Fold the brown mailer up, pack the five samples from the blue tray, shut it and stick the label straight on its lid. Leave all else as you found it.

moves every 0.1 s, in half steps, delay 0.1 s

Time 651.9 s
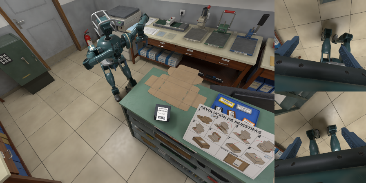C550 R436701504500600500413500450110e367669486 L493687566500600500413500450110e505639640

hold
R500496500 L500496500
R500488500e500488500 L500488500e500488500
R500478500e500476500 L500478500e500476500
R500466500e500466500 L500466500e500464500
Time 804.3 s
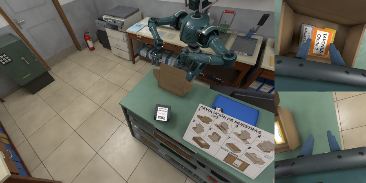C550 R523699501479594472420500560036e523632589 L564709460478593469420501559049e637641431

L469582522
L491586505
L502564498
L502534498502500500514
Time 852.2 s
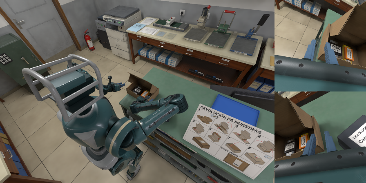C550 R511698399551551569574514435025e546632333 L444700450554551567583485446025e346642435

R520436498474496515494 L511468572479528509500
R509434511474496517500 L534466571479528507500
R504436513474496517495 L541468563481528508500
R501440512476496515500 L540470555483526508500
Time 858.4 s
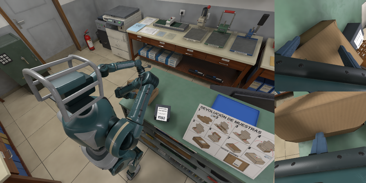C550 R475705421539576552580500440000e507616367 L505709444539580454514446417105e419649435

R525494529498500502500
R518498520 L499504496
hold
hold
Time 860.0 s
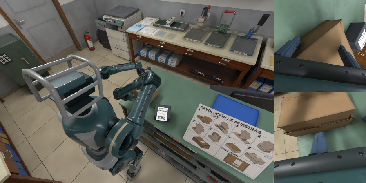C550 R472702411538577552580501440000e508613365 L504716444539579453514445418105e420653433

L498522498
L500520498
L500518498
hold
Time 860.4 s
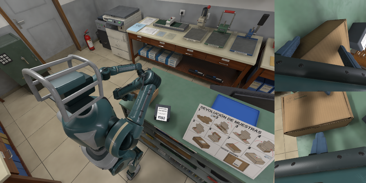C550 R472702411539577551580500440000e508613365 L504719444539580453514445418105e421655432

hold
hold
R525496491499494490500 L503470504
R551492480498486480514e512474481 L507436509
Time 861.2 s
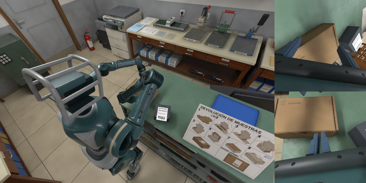C550 R487699405546568558586480454006e510606361 L505704446536585462525452416096e419642435

R551492476498478469500 L494464499514474518500
R552490474498478469500e516492486 L492466497516474520481
R550492472498478469500e536512484 L488468497516474520500
R548496468498478469504e549524482 L489468495516474520480
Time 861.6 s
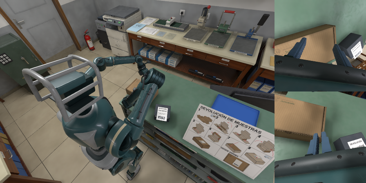C550 R498698400550557565586460469009e514605357 L504696445529593479548467419068e418630435

R545498463499478472500e551530480 L487470494514474518500
R541498463499478472500e551532476 L485470494516474518480
R540500473498480469500e556540473 L483470494516474520500
R540502485498478469504e577560451 L483470492516474520481
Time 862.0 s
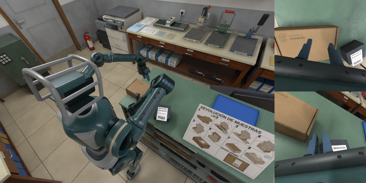C550 R508697393550546574578439486017e526612352 L500689444516599497568486428035e419619431

R542504489498478469500e598578423 L485470494516474520500
R544506487500478470500e596584403 L487472494514474518500
R545506481500478470500e585584381 L491482495509484511500
R546506473498478469504e572578360
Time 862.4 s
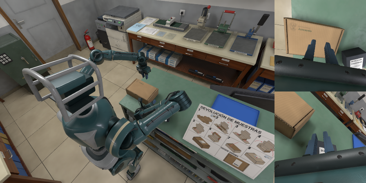C550 R516698390547537580566425497017e546628332 L498684443506600507579500438025e422612426

R545506461498478469500e557572334
R546506449500478470500e535564313
R542508433500478470500e505552297
R536506422500478470505e475540291
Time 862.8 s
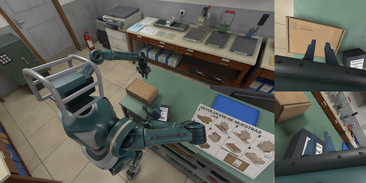C550 R526700380541529587548412507021e553642294 L498684443506600507579500438025e422612426

R519508412500478470500e446530298
R503508406500476470500
R483508407498476469500
R468508414498478469504e432480401 Le500500500
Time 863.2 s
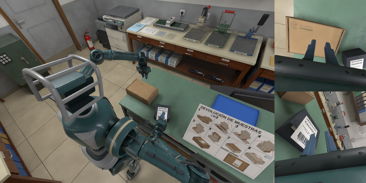C550 R527702360531522593525404514026e539646255 L498684443506600507579500438025e422612426

R469508428498478469500e453470440
R479508441499478472500e468464464 Le500500500
R490504465500484480500e484476484
hold
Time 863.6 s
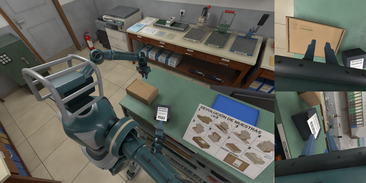C550 R522703347521518596504402517030e531639246 L497684443506600507579500438025e422612426

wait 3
R500500500
hold
L502502498
hold
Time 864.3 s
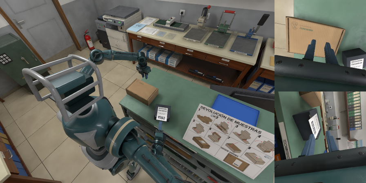C550 R522703347521517596504402517030e531639247 L498684443506600507579500438025e422612426

hold
hold
R501516510
R504530521
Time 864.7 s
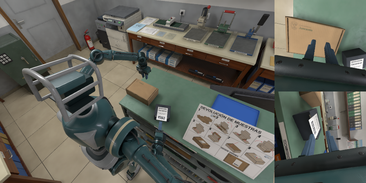C550 R522704348521517596503402517030e533640248 L498684443506600507579500438025e423612426

R507536529
R507534529 L500500500
R506526533
R508518537e521526539
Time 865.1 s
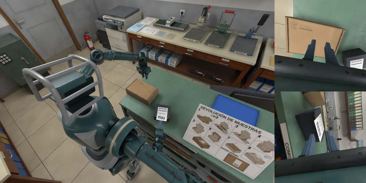C550 R523711355521517596504401517030e541647259 L498684443506600507579500438025e423612426

R509510541500502500500e514524530
R509506539
R505502525
R503498510
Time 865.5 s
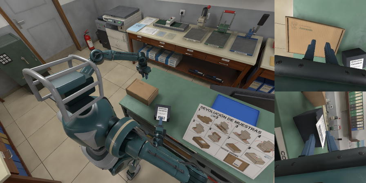C550 R525713362522517596504401517030e544651265 L498684443506600507579500438025e422612426

hold
R500500500500500500497
hold
R500500500500500500497
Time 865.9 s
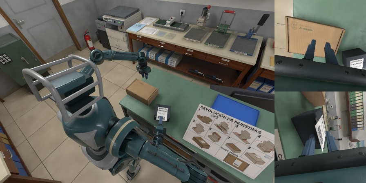C550 R525713363522517596504401517027e544651265 L498684443506600507579500438025e422612426

hold
R500500498500500500497
hold
R500500500498500500497
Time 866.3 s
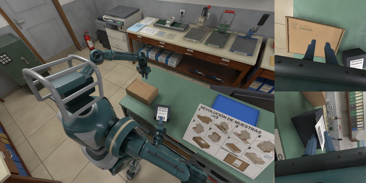C550 R525713362522517596504401517021e544651264 L498684443506600507579500438025e422612426

hold
R500500500500500500497
R500500500
R500500500500500500497
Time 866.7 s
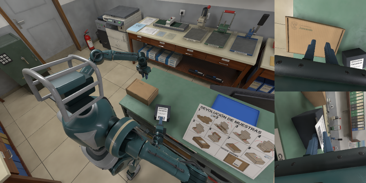C550 R525713362522518596504402517015e544651264 L498684443506600507579500438025e422612426

hold
R500500500500500500497
hold
R500500500500500500497
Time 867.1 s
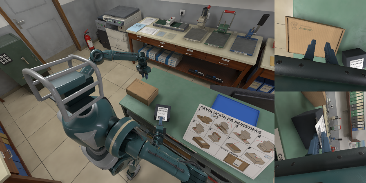C550 R525713362522518596504402517008e544651264 L498684443506600507579500438025e422612426

hold
R500502500500500500497
hold
hold
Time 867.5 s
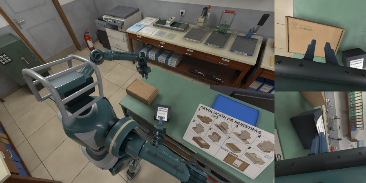C550 R525712363522516596503401516000e544651264 L498684443506600507579500438025e422612426

R500490502
R501474504
R501460506
R503454508
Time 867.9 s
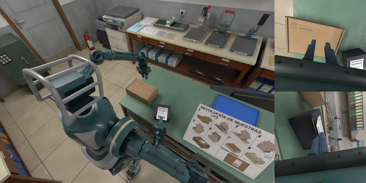C550 R525708363522517596504401517000e542648261 L498684443506600507579500438025e422612426

R508434513
R517418526
R516432554500504500500
R506458583498510502500
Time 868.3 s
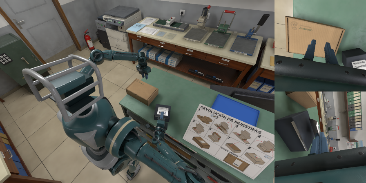C550 R528694368522518596504402517000e540644257 L498684443506600507579500438025e423612426

R482482597498514502500
R458494594498516502500
R436500581496518501500e540562666
R425502571496520501500e520562680
